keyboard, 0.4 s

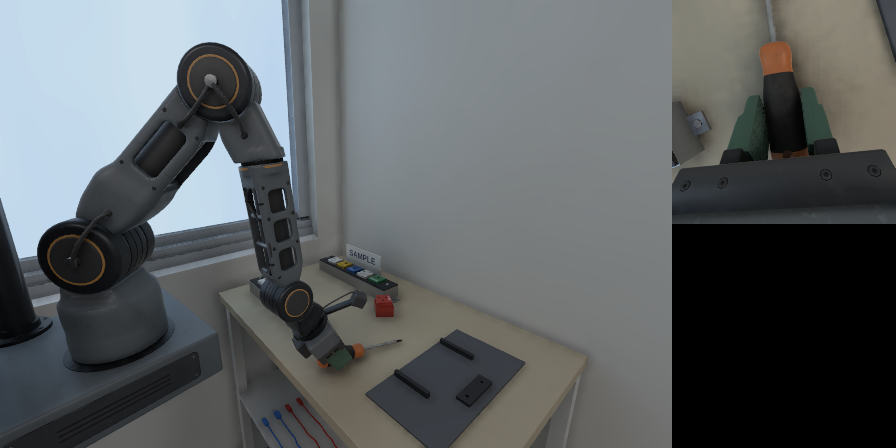R -7 413 540, 45 84 31, 41 11 -90, 32. Base. Camera 438, -1 26 97, 100 2 0

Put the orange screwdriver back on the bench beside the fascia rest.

> r1 z14
